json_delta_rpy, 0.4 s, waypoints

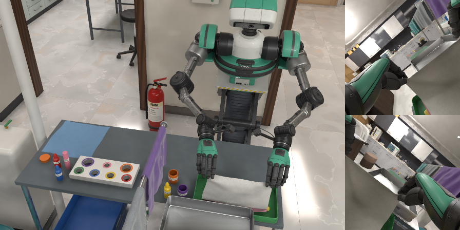R 789 -91 163, 55 10 -83, 82 15 56, 0, tips 13 37 126, 20 51 126, 4 49 126, -13 47 122, -28 48 109. L 786 124 163, 55 -8 -83, -82 15 -55, 0, tips 15 -42 125, 21 -51 126, 4 -48 126, -12 -47 121, -28 -49 109. Base. Camera 1721 -61 1115, -79 -15 -59, -20 98 1

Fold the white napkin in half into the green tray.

{"right": {"position": {"x": 17.8, "y": -0.3, "z": -17.4}, "rotation": {"roll": 0.3, "pitch": -0.8, "yaw": -0.6}, "thumb": {"thumb_x": 3.6, "thumb_y": 21.8, "thumb_z": -8.5}, "index": {"index_x": -0.5, "index_y": -13.3, "index_z": -5.0}, "middle": {"middle_x": 0.5, "middle_y": -6.4, "middle_z": -3.3}, "ring": {"ring_x": 0.0, "ring_y": -0.2, "ring_z": -0.7}, "little": {"little_x": 0.1, "little_y": 0.0, "little_z": 0.0}}, "left": {"position": {"x": 17.1, "y": -0.3, "z": -16.9}, "rotation": {"roll": -0.4, "pitch": -0.6, "yaw": -0.1}, "thumb": {"thumb_x": 2.1, "thumb_y": -18.6, "thumb_z": -7.2}, "index": {"index_x": -1.1, "index_y": 12.3, "index_z": -5.0}, "middle": {"middle_x": 0.8, "middle_y": 6.0, "middle_z": -3.0}, "ring": {"ring_x": 0.0, "ring_y": -0.7, "ring_z": 0.5}, "little": {"little_x": 0.1, "little_y": 0.0, "little_z": 0.0}}, "base": {"forward": 0.1, "left": 0.2, "turn_left": 0.0}}
